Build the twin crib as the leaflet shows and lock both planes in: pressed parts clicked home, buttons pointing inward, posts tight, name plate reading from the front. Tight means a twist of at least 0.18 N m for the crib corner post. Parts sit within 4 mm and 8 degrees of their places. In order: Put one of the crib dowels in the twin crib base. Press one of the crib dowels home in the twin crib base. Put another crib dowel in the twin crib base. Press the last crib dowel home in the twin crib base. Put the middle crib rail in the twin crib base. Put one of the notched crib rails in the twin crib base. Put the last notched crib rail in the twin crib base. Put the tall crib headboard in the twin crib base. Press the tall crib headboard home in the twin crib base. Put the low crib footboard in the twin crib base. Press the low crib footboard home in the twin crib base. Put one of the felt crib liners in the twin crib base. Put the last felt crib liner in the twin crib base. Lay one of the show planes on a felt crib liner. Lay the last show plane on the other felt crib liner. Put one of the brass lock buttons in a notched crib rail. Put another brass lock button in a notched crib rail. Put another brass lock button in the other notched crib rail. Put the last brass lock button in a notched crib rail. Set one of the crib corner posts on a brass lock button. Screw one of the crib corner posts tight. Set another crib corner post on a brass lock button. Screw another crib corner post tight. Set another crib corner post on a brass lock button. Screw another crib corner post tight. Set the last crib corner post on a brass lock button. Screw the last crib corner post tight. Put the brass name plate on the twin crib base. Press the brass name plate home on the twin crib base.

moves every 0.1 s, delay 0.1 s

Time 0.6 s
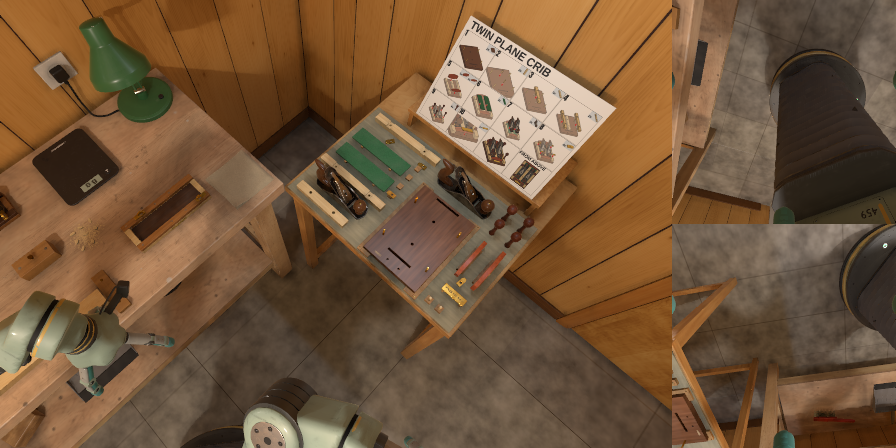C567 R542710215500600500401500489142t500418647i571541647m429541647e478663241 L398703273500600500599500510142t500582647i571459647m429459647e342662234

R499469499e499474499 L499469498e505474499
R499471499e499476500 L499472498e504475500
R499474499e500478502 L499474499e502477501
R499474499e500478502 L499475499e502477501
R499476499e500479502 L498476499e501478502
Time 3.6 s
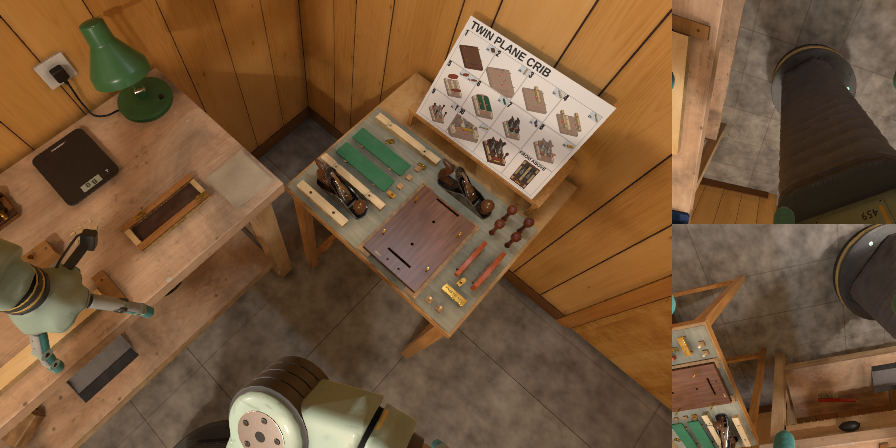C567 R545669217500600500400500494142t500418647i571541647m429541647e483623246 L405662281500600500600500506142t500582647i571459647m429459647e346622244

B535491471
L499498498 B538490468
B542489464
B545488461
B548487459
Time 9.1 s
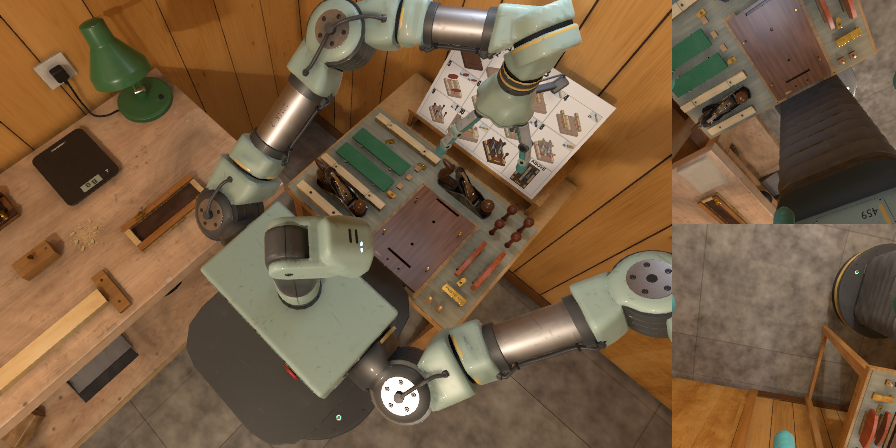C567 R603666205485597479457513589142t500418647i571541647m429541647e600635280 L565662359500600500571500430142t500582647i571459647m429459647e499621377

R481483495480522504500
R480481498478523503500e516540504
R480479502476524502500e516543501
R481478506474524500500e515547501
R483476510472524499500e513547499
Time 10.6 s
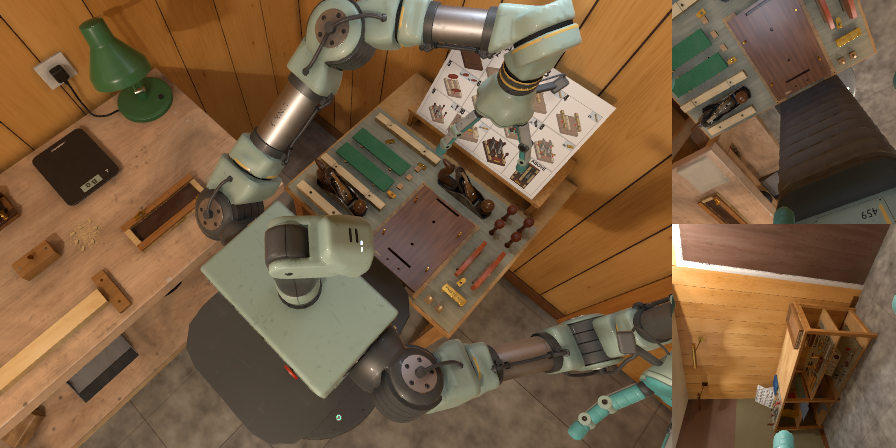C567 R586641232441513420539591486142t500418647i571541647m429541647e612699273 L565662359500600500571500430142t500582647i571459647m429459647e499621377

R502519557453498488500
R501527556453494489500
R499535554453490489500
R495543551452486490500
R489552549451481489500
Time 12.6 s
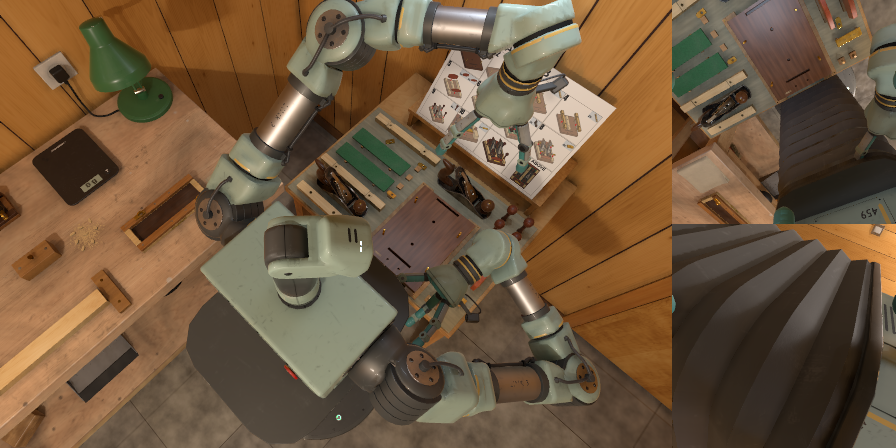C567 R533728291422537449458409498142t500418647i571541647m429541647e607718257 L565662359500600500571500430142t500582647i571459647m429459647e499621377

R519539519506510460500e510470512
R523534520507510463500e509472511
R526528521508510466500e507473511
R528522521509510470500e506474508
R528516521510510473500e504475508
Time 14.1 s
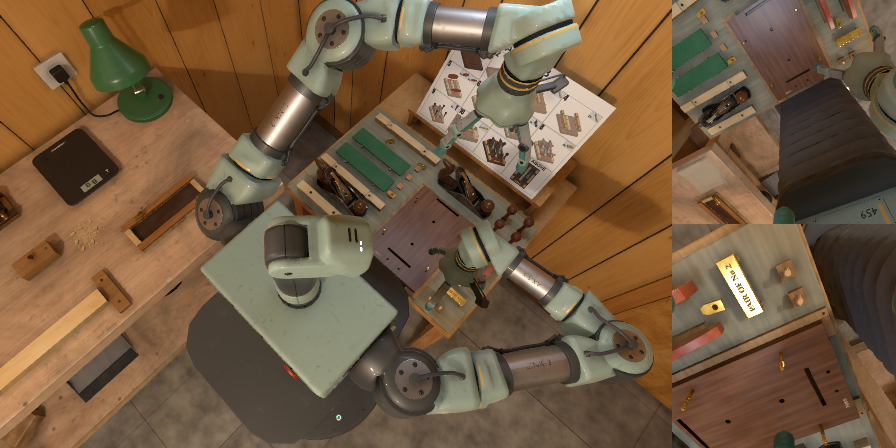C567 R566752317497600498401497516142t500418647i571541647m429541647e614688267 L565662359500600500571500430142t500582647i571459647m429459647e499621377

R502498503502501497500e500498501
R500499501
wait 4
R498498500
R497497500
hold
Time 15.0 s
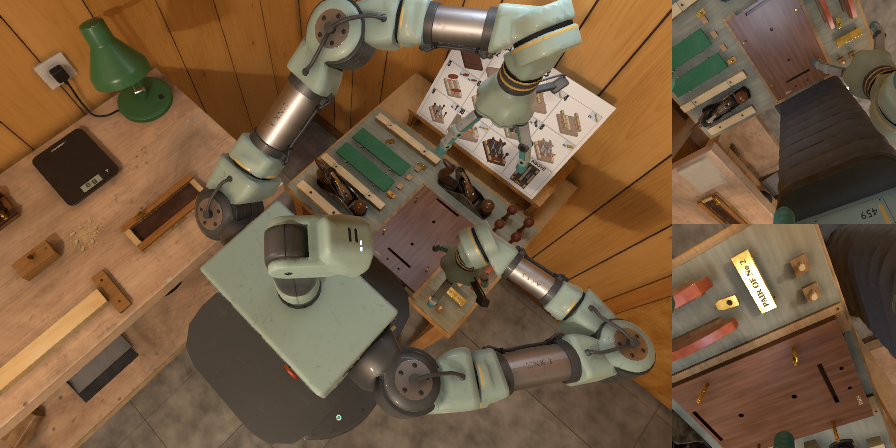C567 R567751318500600500401500517142t500418647i571541647m429541647e614687267 L565662359500600500571500430142t500582647i571459647m429459647e499621377

hold
hold
R498501499500498500500t500504500i497498500m503498500 L494504501500502500500t500496500i496502500m504502500
R497504498500497500500t500512500i490494500m510494500 L490510502500505500500t500488500i489506500m511506500
R496506498500496500500t500512500i490494500m510494500 L486516503500507500500t500488500i490506500m510506500
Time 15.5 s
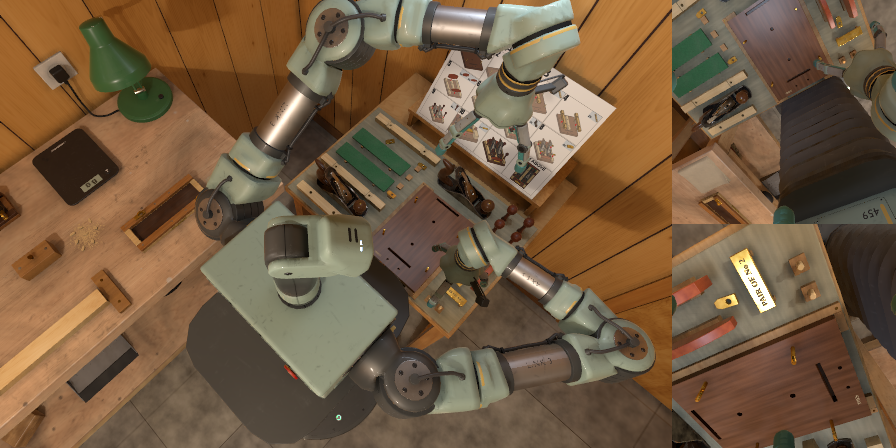C567 R567751318500600500401500516142t500420647i569540647m431540647e614687268 L564663359500600500570500429142t500580647i569460647m431460647e499621378

R496506498500496500500t500510500i491495500m509495500 L483519504500508500500t500490500i491506500m509506500
R496505499500496500500t500506500i491495500m509495500 L481521505500510500500t500493500i491506500m509506500
R497505498500496500500t500505500i491495500m509495500 L480523505500511500500t500495500i490506500m510506500
R497505498500496500500t500505500i491495500m509495500 L479526505500512500500t500495500i490505500m510505500
R497505497500496500500t500506500i491495500m509495500 L477529506500512500500t500494500i490505500m510505500
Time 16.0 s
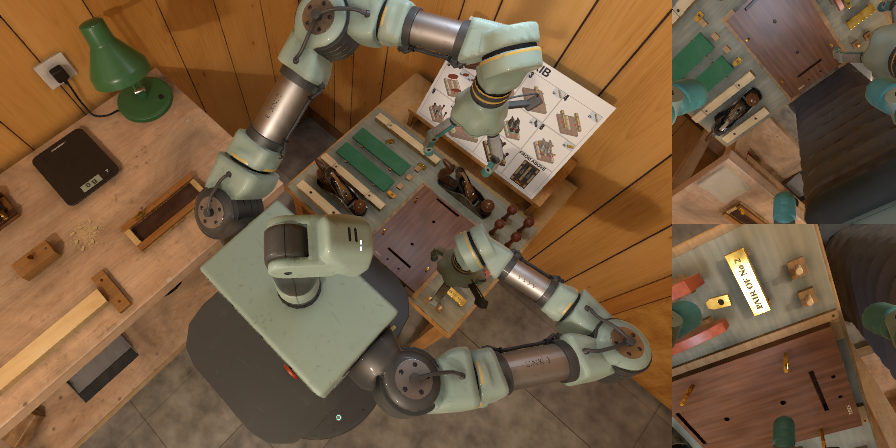C567 R566755318500600500400500509109t500435647i553531647m447531647e614689268 L557673361500600501559501419108t500565647i553470647m447470647e494626387

R496505498500496500500t500507500i491495500m509495500 L475532507499514500500t500493500i490505500m510505500
R496505498500496500500t500508500i491495500m509495500 L473534507499515500500t500492500i490506500m510506500
R496505498500496499500t500508500i490494500m510494500 L471537507499516500500t500491500i490506500m510506500
R496505498500496499500t500508500i490494500m510494500 L469539508500517500500t500491500i490506500m510506500
R496505498500496500500t500508500i490494500m510494500 L468540508500518500500t500491500i490506500m510506500
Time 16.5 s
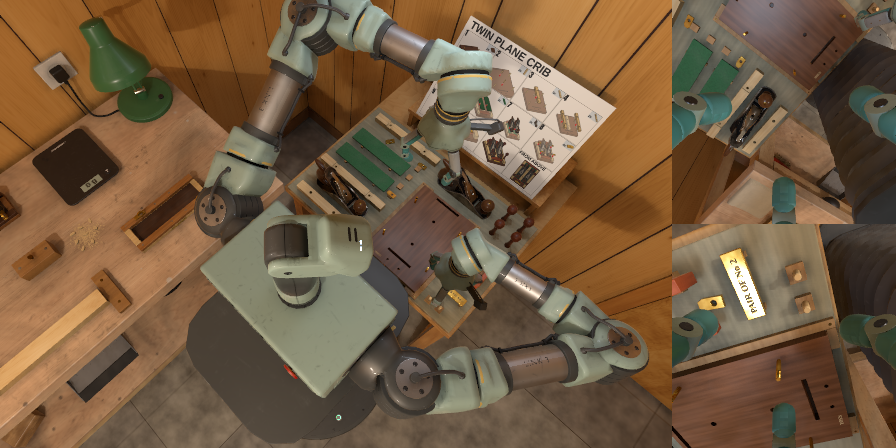C567 R565758317500600500400500503082t500446647i540523647m460523647e614690267 L546689364500600500539500408079t500553647i539478647m461478647e487635399

R496505498500496500500t500508500i489494500m511494500 L468540508500518500500t500491500i495503500m505503500
R497506498500496500500t500511500i490494500m510494500 L468541508500518500500t500488500i495503500m505503500
R497506498500496500500t500512500i495497500m505497500 L469541508500518500500t500488500
R497505498500496500500t500512500i496498500m504498500 L469541508500518500500t500497499i494504498m506504498
R497505498500496500500t500503499i497498499m503498499 L469540508500518500500t500488496i482511493m518511493
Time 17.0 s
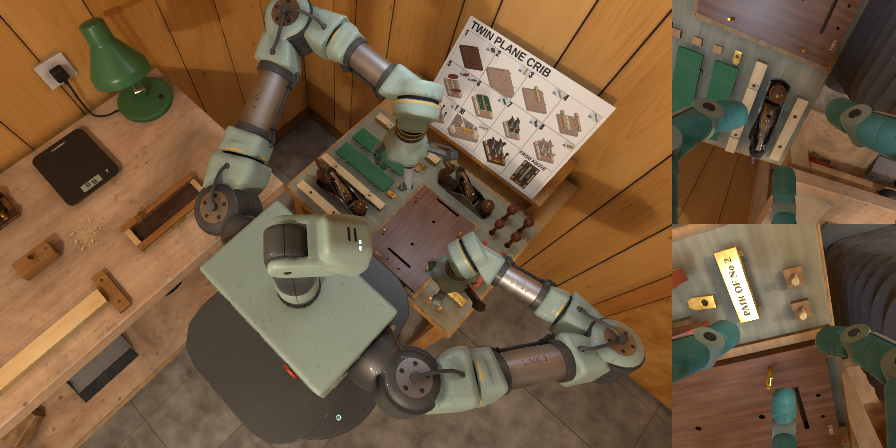C567 R564761316500600500400500497052t500461647i528516647m472516647e614692268 L532708368500600500511500401055t500537647i530483647m470483647e477646410

R497505497500496500500t500508498i488493496m512493496 L468541508500518500500t500496499i496502499m504502499
R497505497500496500500t500504500i499500500m501500500 L468541508500518500500t500488498i490505497m510505497
R497505497500496500500t500507499i494496498m506496498 L469541508500517500500t500502502i509494503m491494503
R497505498500496500500t500502501i505503502m495503502 L469540508500517500500
R497506498500496500500i504502501m496502501 L469540508500518500500i509495503m491495503
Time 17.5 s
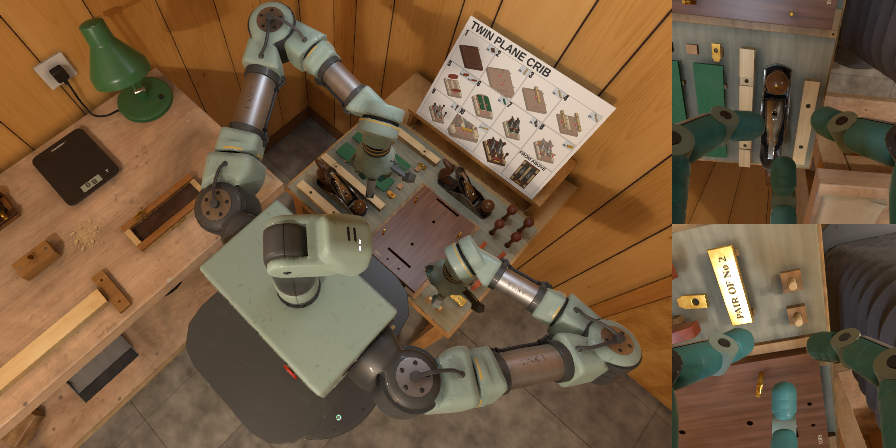C567 R563763315500600500401499490037t500470646i521512645m479512645e614693268 L518728372501600500482500402038t500530646i522487645m478487645e466658417

R497505498500496499500 L469541508500518500500
R497505497500496499500 L470540508500518500500
R497505497500496500500 L471539508501517500500
R497506497500496500500 L472537508501516500500
R497506498500496500500 L474535508502514500500
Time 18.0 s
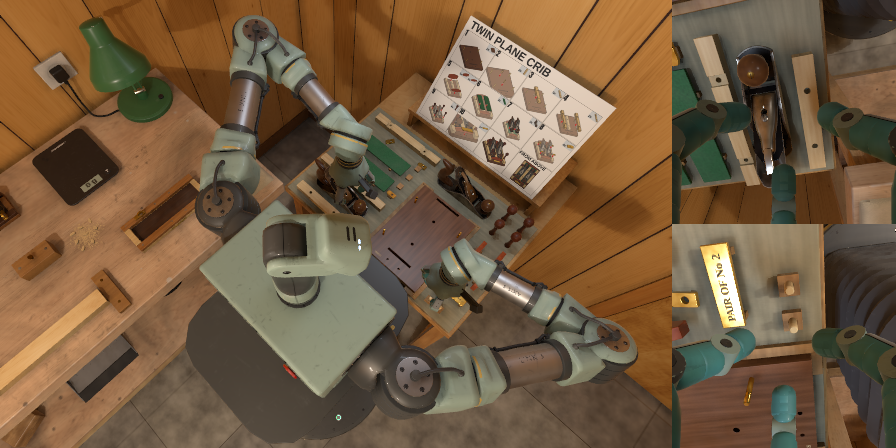C567 R562766314500600500401500484043t500470647i526515647m474515647e613695268 L504747376500600500455500411050t500533647i528483647m472484647e455669421

R497506498500496500500 L477531508502513499500
R497505497500496500500 L479529508502512498500
R498505497500496500500 L480526508502511498500
R497505497500496500500 L482524508503509498500
R498505498500496500500 L484520508503508498500
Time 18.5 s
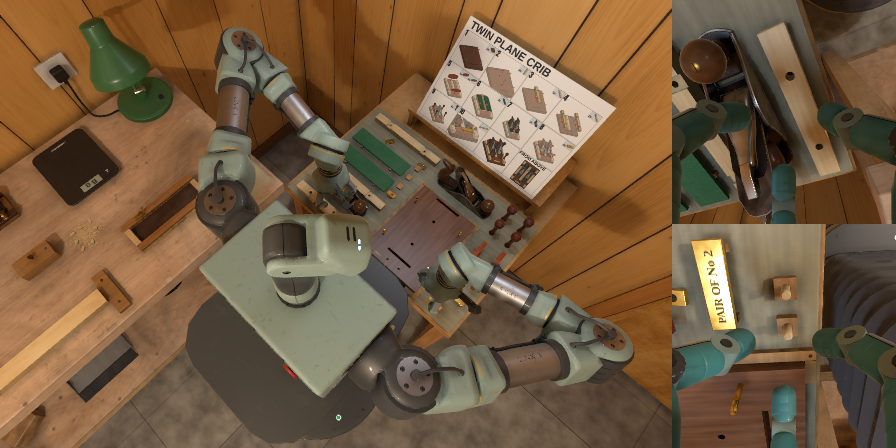C567 R561769313500600499402500478043t500470647i526515647m474515647e613697269 L495760380502600502440503420050t500533647i528483647m472484647e444677422

R498505497500496500500 L487518507503507498500
R498503498 L489515507503505497500
L491513506503504497500
L493510506503503497500
L494507504503503498500
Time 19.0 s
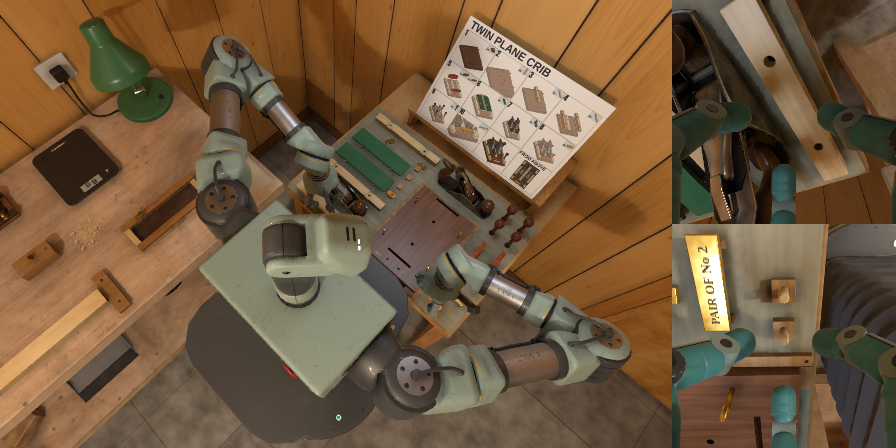C567 R560771313500600499404500473043t500470647i526515647m474515647e613698269 L489770384507600507432510428050t500533647i528483647m472483647e436682421

L496504502
hold
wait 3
R500499499
R501499498 L500498498
hold
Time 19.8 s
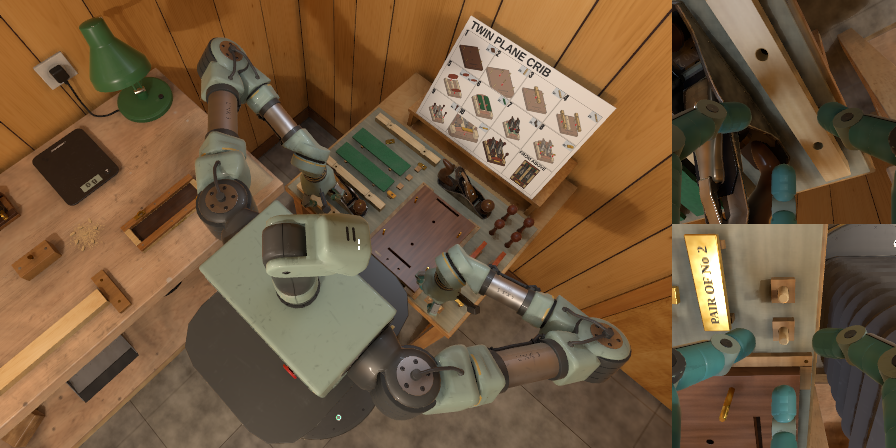C567 R560771313500600499404500473043t500470647i526515647m474515647e613698269 L488771385509599509430512429050t500533647i528483647m472483647e434683421

hold
L500498499
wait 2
Rt500505500i496498500m504498500
Rt500506500
Ri496498500m504497500
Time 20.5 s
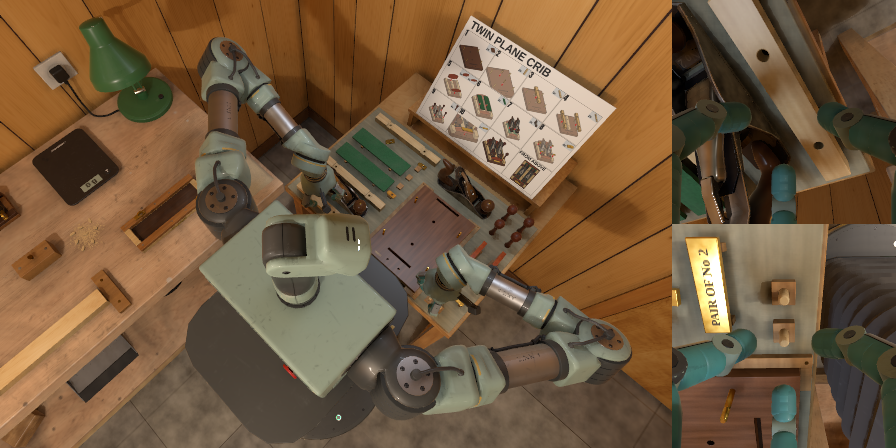C567 R560771313500600499404500473042t500471647i525515647m475515647e613698268 L488771385509599509430512429050t500533647i528483647m472483647e434683421

Rt500506500i496497500m504497500
Ri496497500m504497500
Rt500501500i499499500m501500500
Rt500506498i492496497m508496497
Rt500501500i498499500m502499500
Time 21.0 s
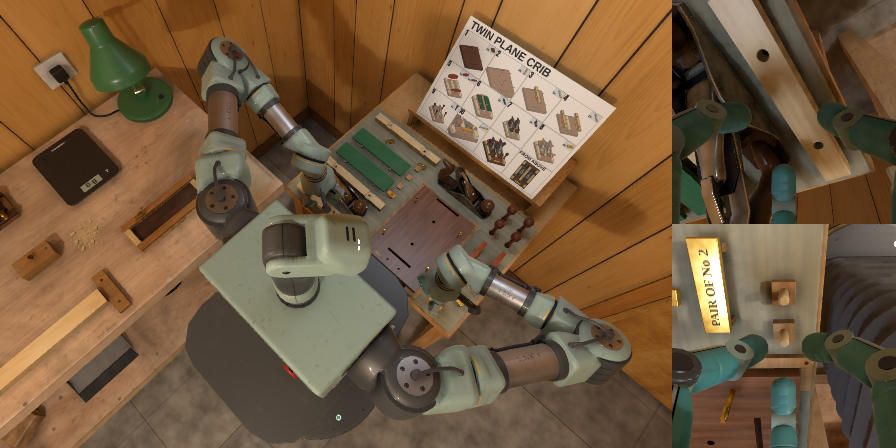C567 R560771313500600499404500473028t500479647i520511647m481511647e613698268 L488771385509599509430512429050t500533647i528483647m472483647e434683421

R499501499t500505498i494497498m506497498
R499508499501500500500t500498501i501501501m499501501
R499516499
R500519499
R500518499
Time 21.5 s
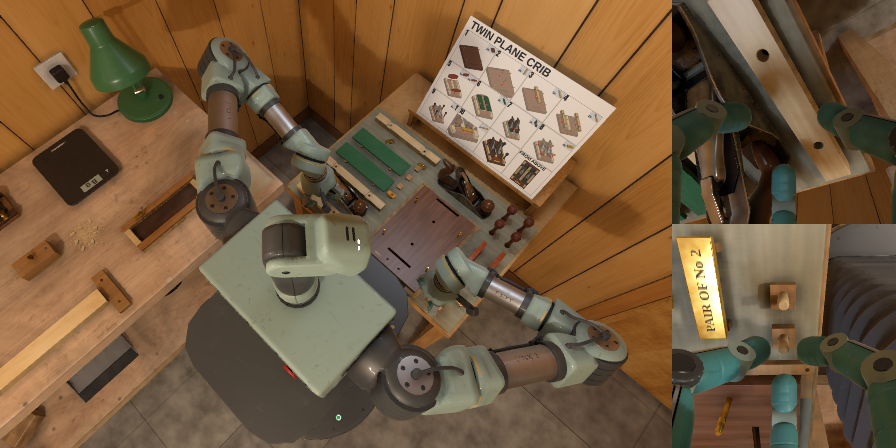C567 R560775313500600500404500473022t500481647i516510646m484510646e612700268 L488771385509599509430512429050t500533647i528483647m472483647e434683421

R500511499e498505502
hold
R500500499
hold
hold
Rt500505500i497498501m503498501
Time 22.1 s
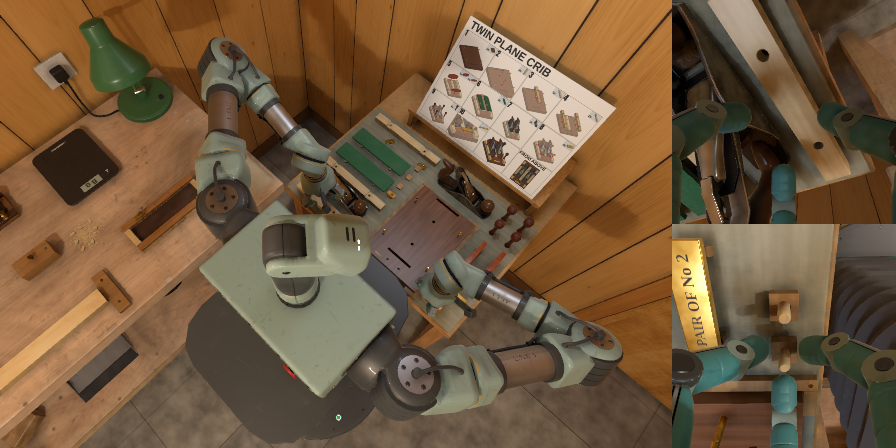C567 R560779313500600500404500473023t500480647i517510646m483510646e612702268 L488771385509599509430512429050t500533647i528483647m472483647e434683421

hold
Rt500506500i496498500m504497500
Rt500506500i495497500m505497500
Rt500502499i497498499m503498499
Rt500505497i492495496m508496496
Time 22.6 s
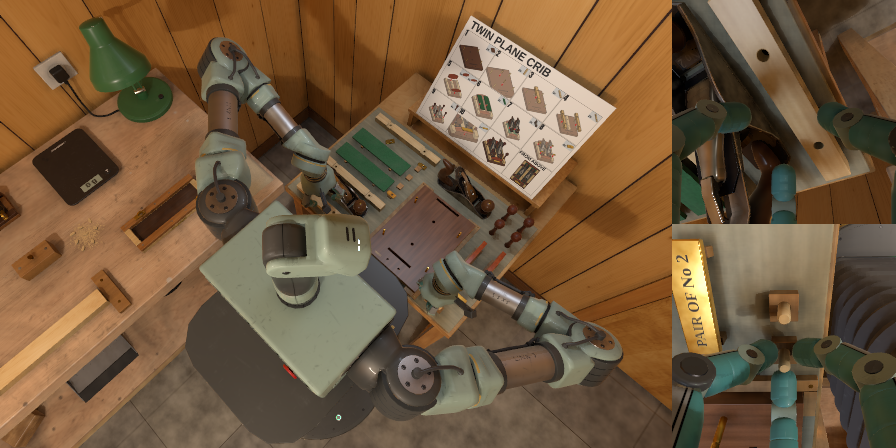C567 R561779313500600500404500473011t500488647i512507647m488507647e612703268 L488771385509599509430512429050t500533647i528483647m472483647e434683421

Rt500502499i497498498m503498498
Rt500506498i493496496m507496496
Rt500510496i489494494m511494494
Rt500511494i487493492m513492492
R499487499t500510495
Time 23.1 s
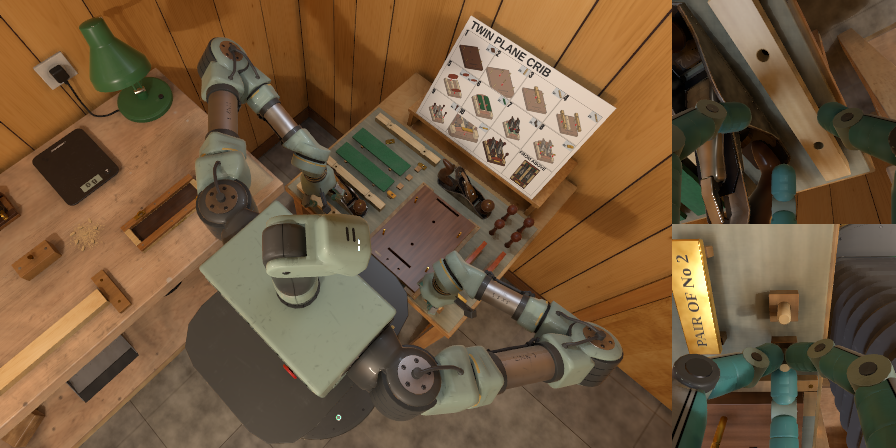C567 R561779313500600500404500473003t500491645i509505645m491505645e612702268 L488771385509599509430512429050t500533647i528483647m472483647e434683421

R499466499
R497453508
R494456522m512493493
R490470539 L499499499
R487483551
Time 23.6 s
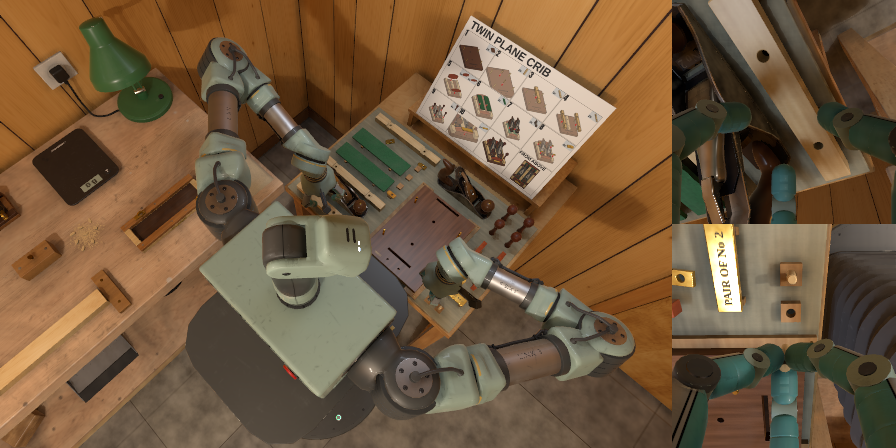C567 R559765317500600500404500473002t500491645i509505645m492505645e613695271 L488771385509599509430512429050t500533647i528483647m472483647e434683421

R485493558
R485499559
R486507556e478503548
R488516549
R491523536
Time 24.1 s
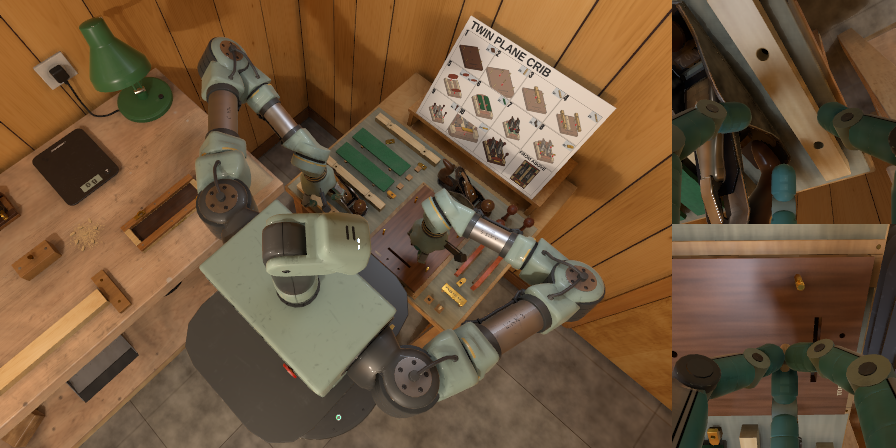C567 R553764344500600499404500473002t500491645i509505645m492505645e605693295 L488771385509599509430512429050t500533647i528483647m472483647e434683421

R495525520
R498520507
R500511501
R500503499
hold
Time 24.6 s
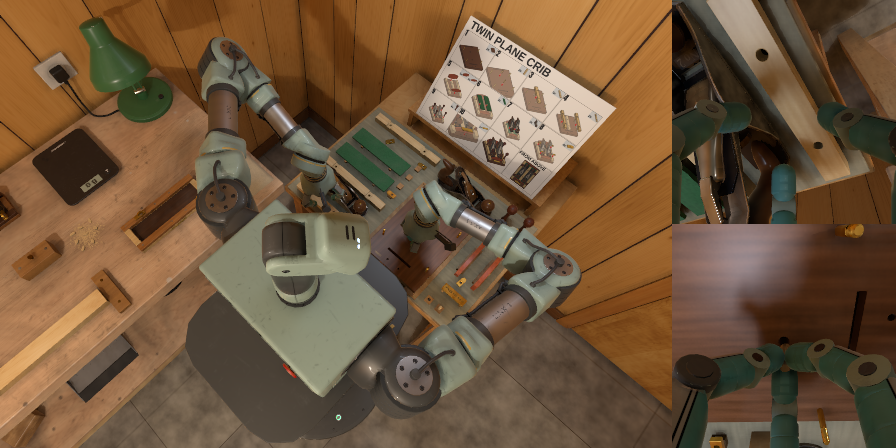C567 R551773351500600500404500473002t500491645i509505645m492505645e600699302 L488771385509599509430512429050t500533647i528483647m472483647e434683421

hold
hold
R500500499500500499500
R500502499
R500503499499500499500i487494493
R500503498
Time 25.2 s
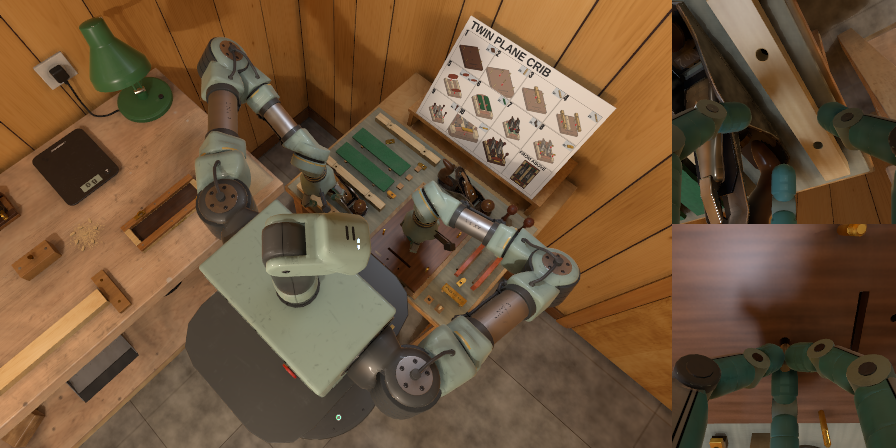C567 R551774352501600500404501473002t500491645i509505645m492505645e599699303 L488771385509599509430512429050t500533647i528483647m472483647e434683421

R500502498
R500502498
R500502499
hold
Rt500509495i488495493m511493493
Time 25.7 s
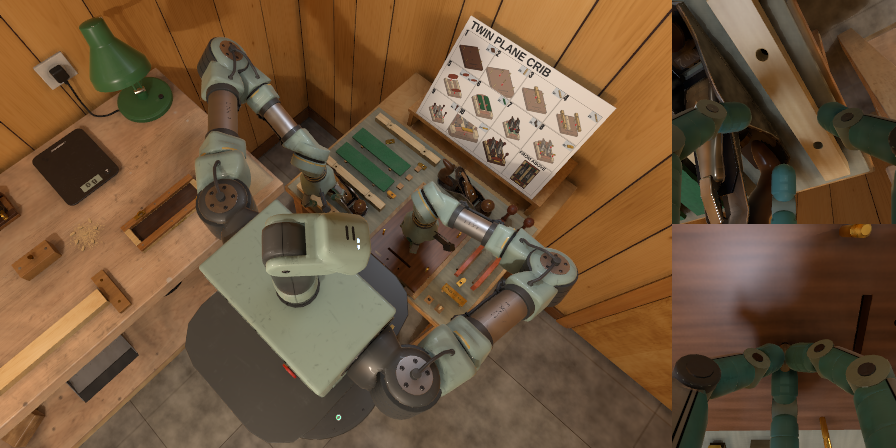C567 R551775352501600499404501473002t500491645i508505645m492505645e599700303 L488771385509599509430512429050t500533647i528483647m472483647e434683421

hold
hold
R500500498t500512493i484492490m515490490
R500501498t500513492i483491489m516490489
hold
R500501499m517490489
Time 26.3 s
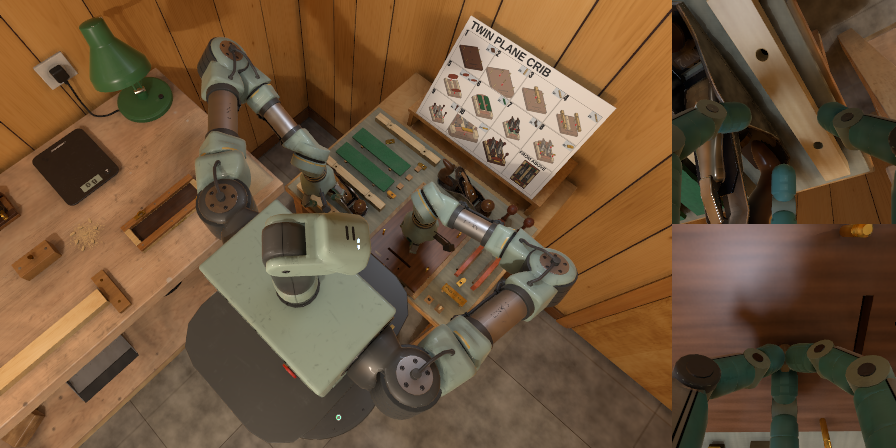C567 R551776352501600499404501473002t500492645i508505645m492505645e599701303 L488771385509599509430512429050t500533647i528483647m472483647e434683421

R500502499
hold
R500503499
R500503499
hold
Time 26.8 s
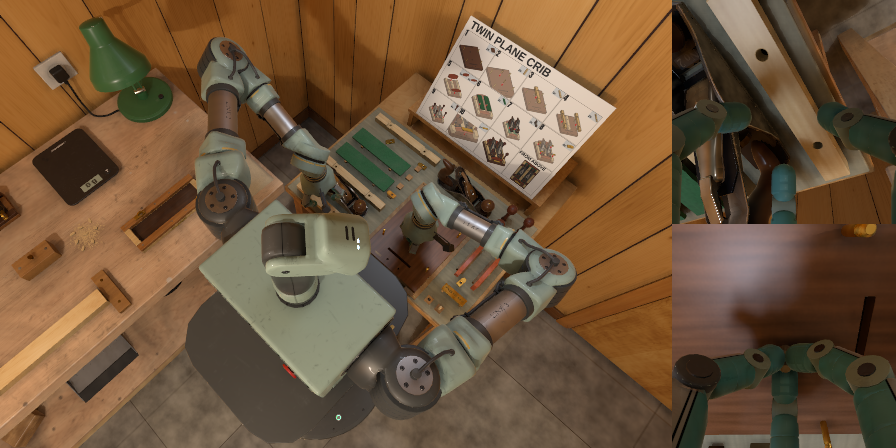C567 R551776352501600499404501473002t500492645i508505645m492505645e599701303 L488771385509599509430512429050t500533647i528483647m472483647e434683421

hold
hold
Rt500510495i487493492m513492492
R500500498t500503499i495498498m504497498
Rt500499500i501500500m499500500
Rt500498500i502501500m498501500
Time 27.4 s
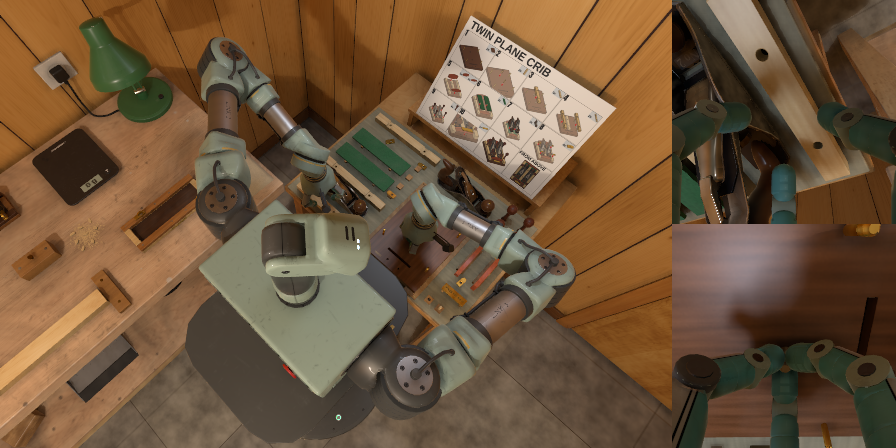C567 R551777352501600499404501473002t500491645i508505645m492505645e598702303 L488771385509599509430512429050t500533647i528483647m472483647e434683421

Rt500497500i503502500m497502500
hold
hold
Rt500498500i501501500m499501500
Rt500497501i502501501m498501501
Rt500497501
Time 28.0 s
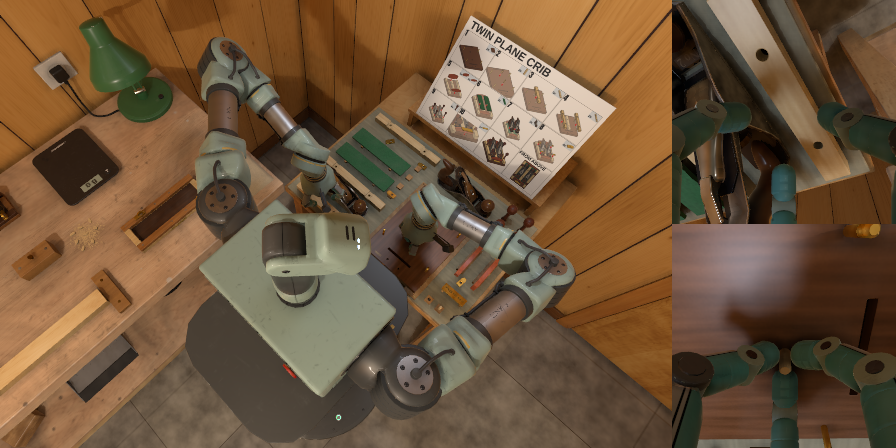C567 R551777352501600499404501473012t500487646i512507646m488508646e598702303 L488771385509599509430512429050t500533647i528483647m472483647e434683421

R500497499t500497501
R499488499501500500500m498500500
R499480498501500501500i501500500m499500500
R499482498
hold
hold
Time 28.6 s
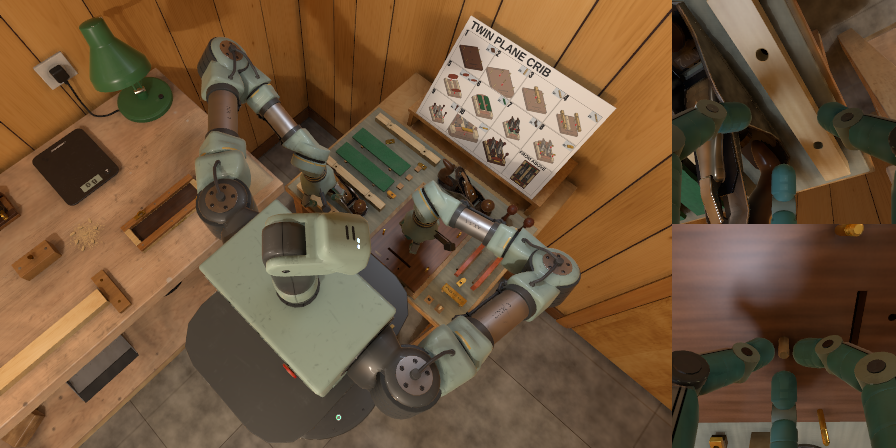C567 R551772351500600500404500473016t500484647i514508646m486508646e600699303 L488771385509599509430512429050t500533647i528483647m472483647e434683421

hold
Rt500504500i497498500m503498500
Rt500505500i496498500
Rt500505500m504498500
Rt500505500i496498500m504498500
Rt500505500i496498500m504498500
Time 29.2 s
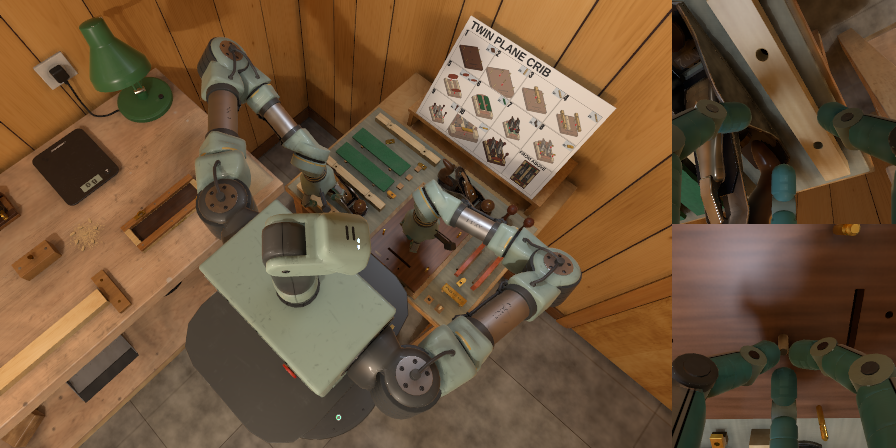C567 R551772351500600500404500473008t500489647i511506646m489506646e600699303 L488771385509599509430512429050t500533647i528483647m472483647e434683421

Rt500505500i496498500m504498500
Rt500505500i496497500m504498500
Ri496497500m504497500
Rt500503499i497498499m503498499
R500504499t500506497i494496496m506496496
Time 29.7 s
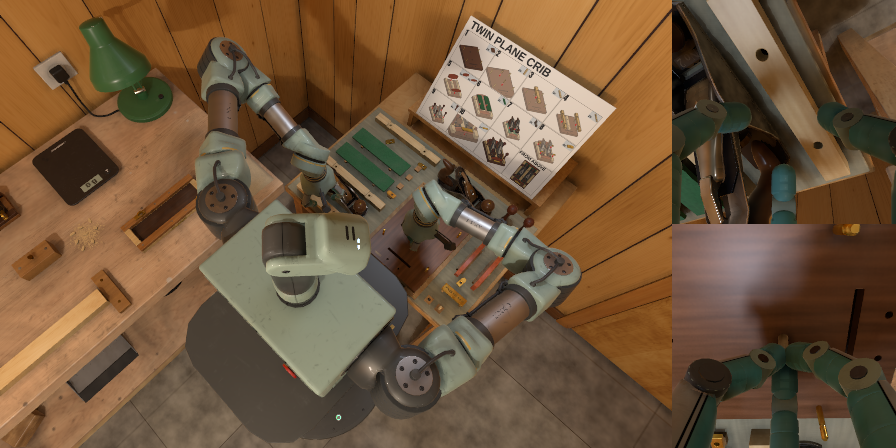C567 R551772351500600500404500473000t500493648i507505648m493505648e600699303 L488771385509599509430512429050t500533647i528483647m472483647e434683421

R500508499i494496496m506496496
R500511498
R500509498501500500500
R500508498t500507497i492494496m508495496
R500509498m507495496
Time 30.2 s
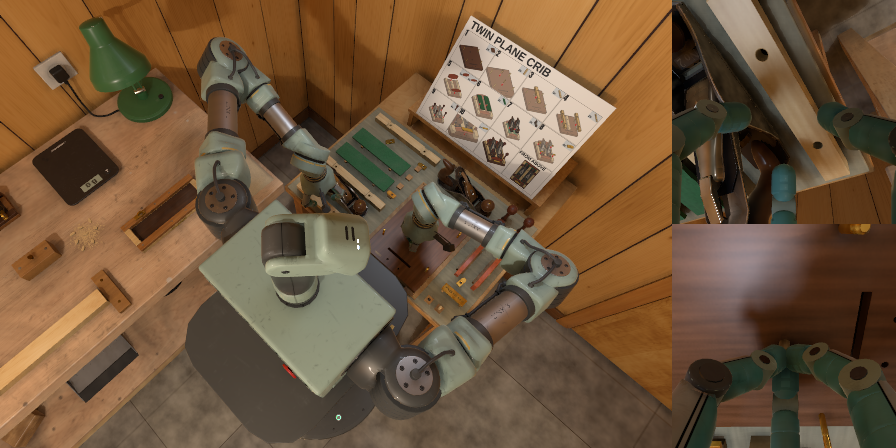C567 R551775352500600500404500473000t500495647i506504647m495504646e599701303 L488771385509599509430512429050t500533647i528483647m472483647e434683421

Rm507494496
hold
hold
R500489498t500504498i496497498m504497498
R501474495t500501500i499500500m501500500
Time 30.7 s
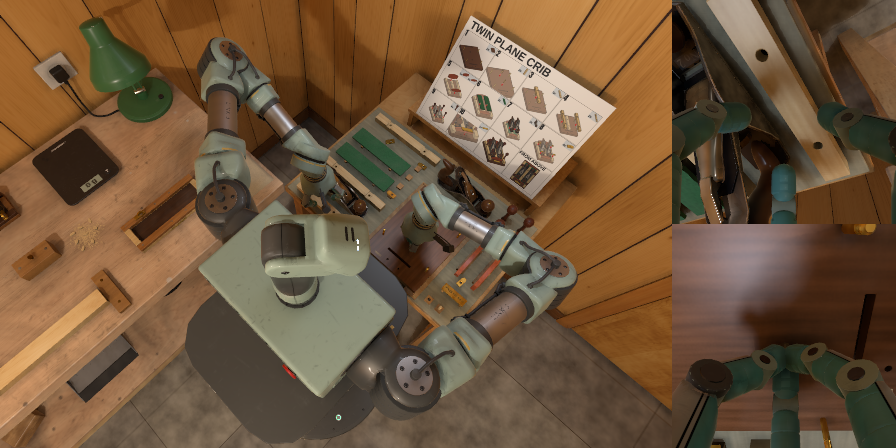C567 R551776352500600501404500473000t500495647i506504647m494505647e599701302 L488771385509599509430512429050t500533647i528483647m472483647e434683421

R505465484t500496500i503502500m497502500
R510467468t500488499i509505499m490505499
R516477450t500487499i510505499
R520486439m492504500
R523495433
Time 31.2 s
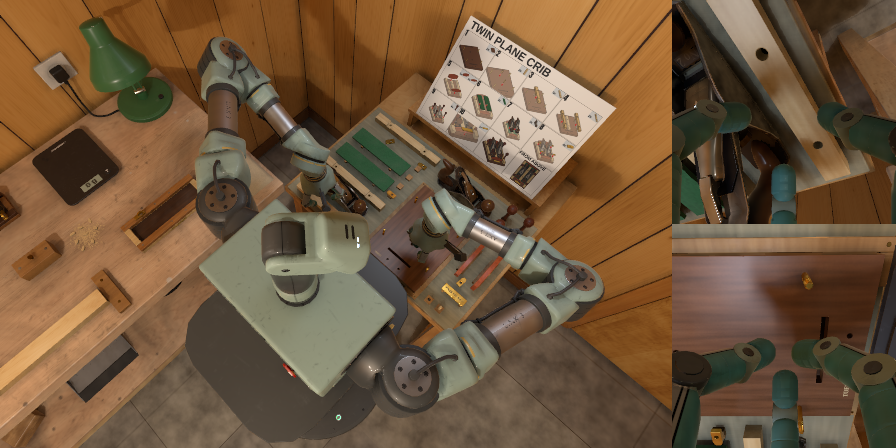C567 R554764342500600501404500473014t500485647i512508647m487508646e605694295 L488771385509599508430512429050t500533647i528483647m472483647e434683421

R523501432
R522509436m499500500
R519516442
R513523457e504508455
R507524474
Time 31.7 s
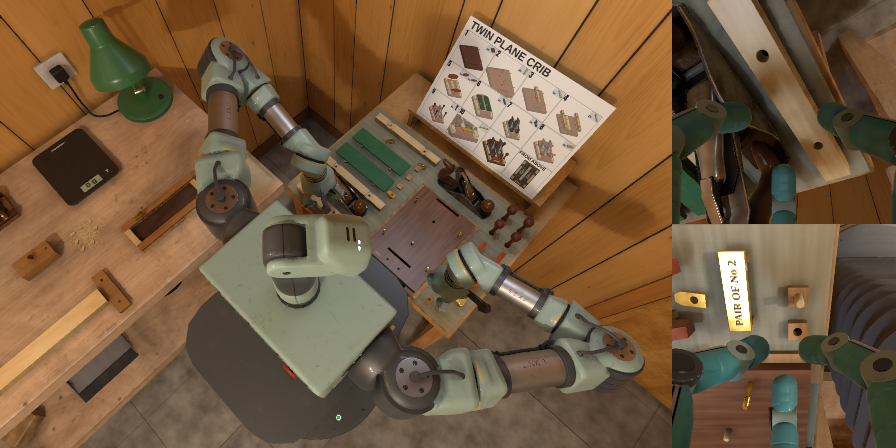C567 R565766313500600501404500473023t500480647i517510647m483510647e614693265 L488771385509599509430512429050t500533647i528483647m472483647e434683421

R503517489
hold
hold
hold
R499499499
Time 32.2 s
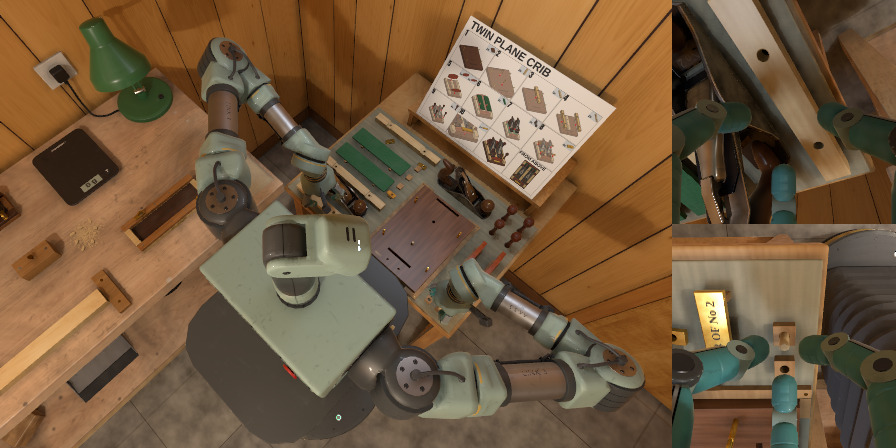C567 R567773306500600500404500473023t500480647i517510647m483510647e614696257 L488771385509599509430512429050t500533647i528483647m472483647e434683421

R499500499
R499506499
R499512500
R499516500
R499515499
R500509499
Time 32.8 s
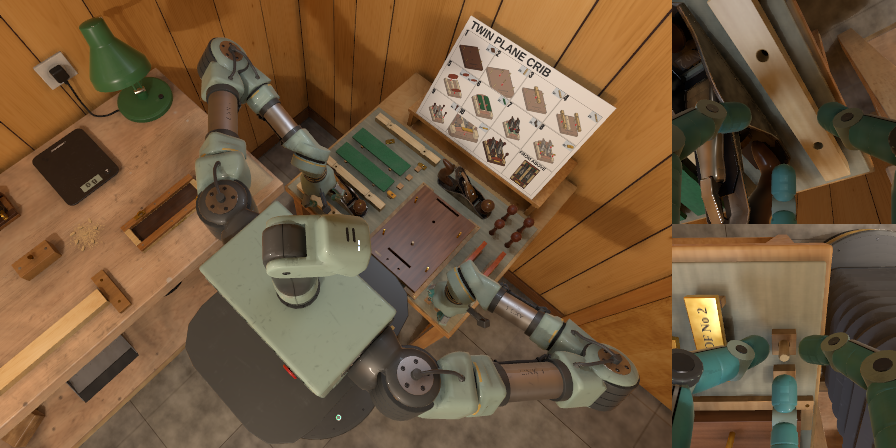C567 R567777307500600500404500473023t500480647i517510647m483510647e614699258 L488771385509599509430512429050t500533647i528483647m472483647e434683421

hold
R500500499
hold
R499499499
Rt500504500i496497500m504497500
Rt500505500i495497500
Rt500505500m504497500
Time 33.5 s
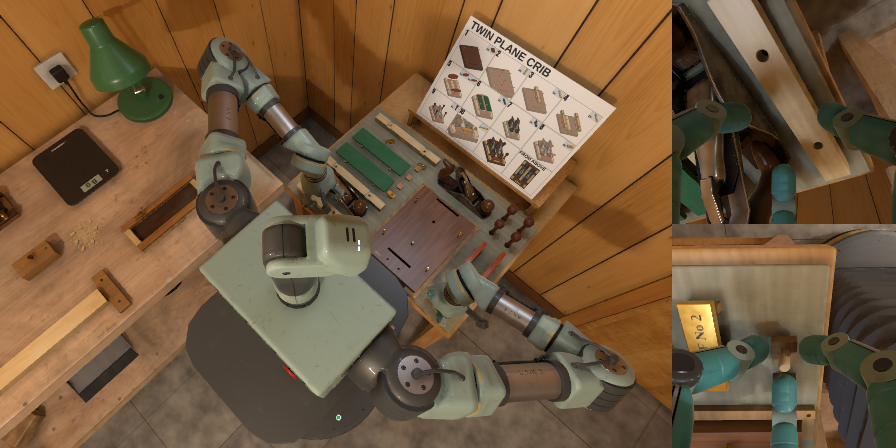C567 R567779306500600500404500473022t500481647i516510647m483510647e613701258 L488771385509599509430512429050t500533647i528483647m472483647e434683421

Rt500505500i495497500m505497500
Rt500501499i498499499m502499499
Rt500505498i493496497m506497497
Rt500503500i498499500m502499500
Rt500504499i495497498m505497498
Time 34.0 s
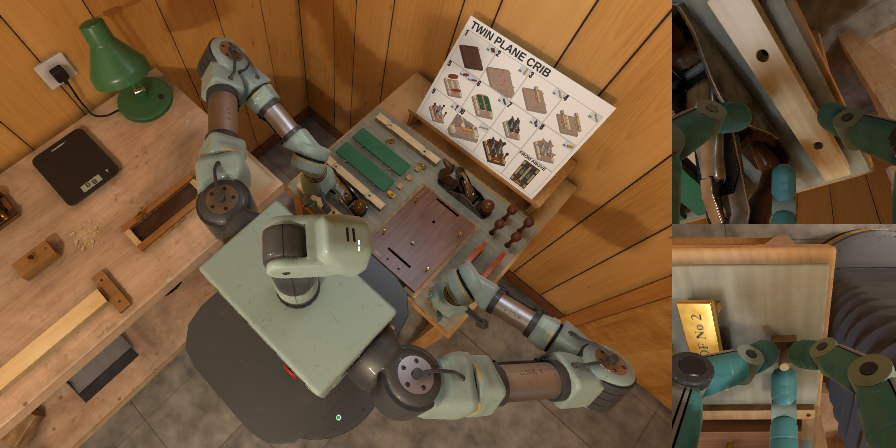C567 R567779306500600500404500473008t500487646i510506646m490506646e613701258 L488771385509599509430512429050t500533647i528483647m472483647e434683421

Rt500507497i490494495m510494495
Rt500509494i486492491m514492491
R499496499t500508496i489494493m511493493
R499477499t500507496i490495494m510494494
R500459503t500508496i490494493m510494493
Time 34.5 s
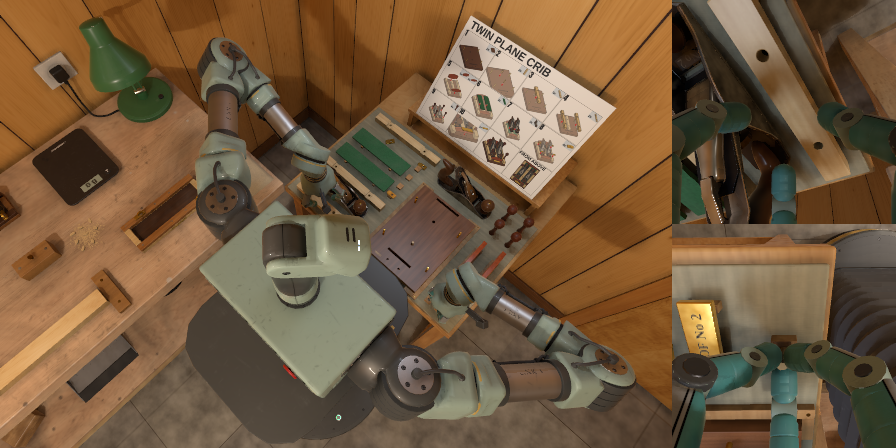C567 R567779306500600500404500473003t500490645i507504645m492505645e613700258 L488771385509599509430512429050t500533647i528483647m472483647e434683421

R500458521i489494493m511494493
R500472541e499481539
R500487559t500509495m511493493
R501493566i488494492
R500497568m512493493
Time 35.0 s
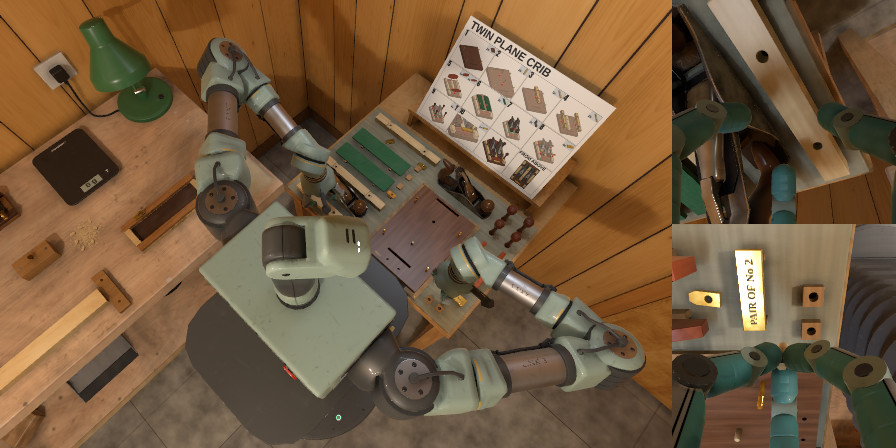C567 R567766319500600500404500473003t500489645i507504645m492505645e614692269 L488771385509599509430512429050t500533647i528483647m472483647e434683421

R500498567500500500500
R500500566
R501502565
R501506563
R501510558
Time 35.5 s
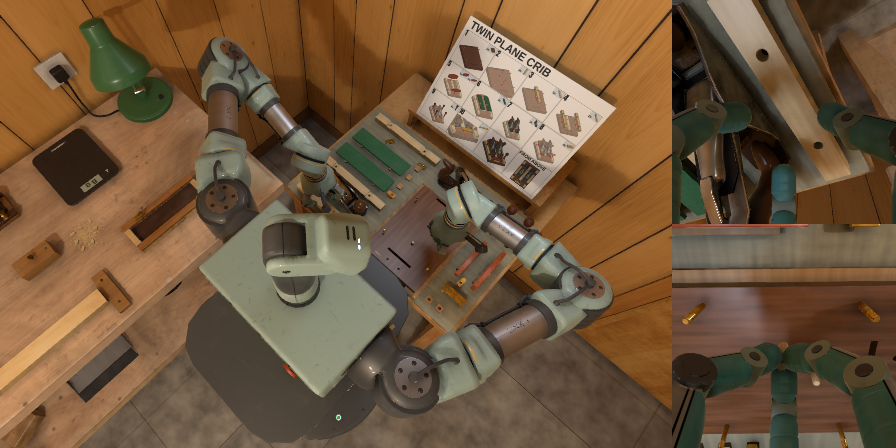C567 R567766350500600499404500473002t500490645i507504645m492505645e606692294 L488771385509599509430512429050t500533647i528483647m472483647e434683421

R501515542
R501518525
R500514509
hold
hold
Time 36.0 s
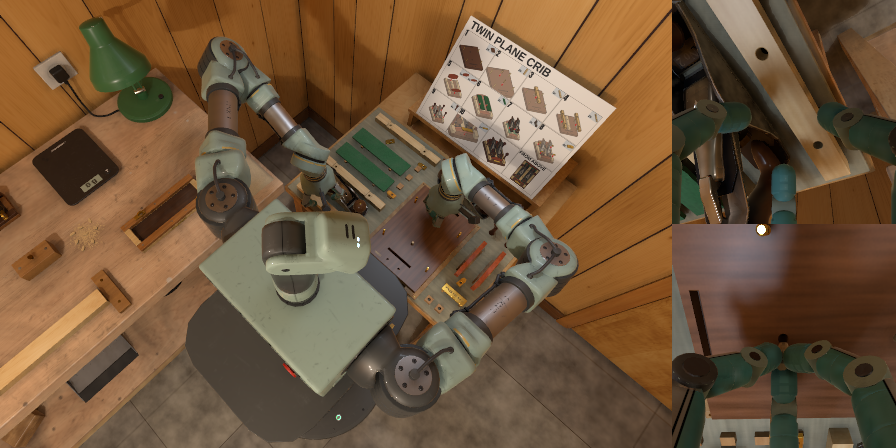C567 R568773369500600499404500473002t500490645i507504645m492505645e597696307 L488771385509599509430512429050t500533647i528483647m472483647e434683421

hold
hold
R500501498501500500500
R500502498502500499500
R500503497
